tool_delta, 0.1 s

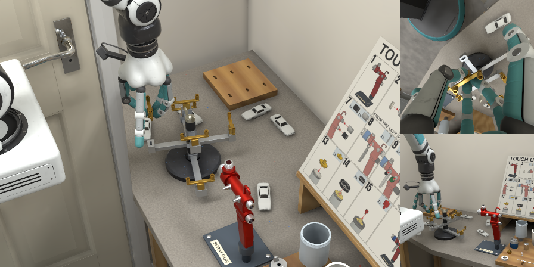R -141 867 1065, 0 100 1, 99 -1 15, 10, tips 0 -12 147, 89 -29 145, 8 10 146, -8 11 146, -97 -31 142. Base. Camera 1030, -3 66 75, 100 4 0

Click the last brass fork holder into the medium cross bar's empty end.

R496493528501500500490t500511494i500500500m497491495r503491495l497499498 B500500500
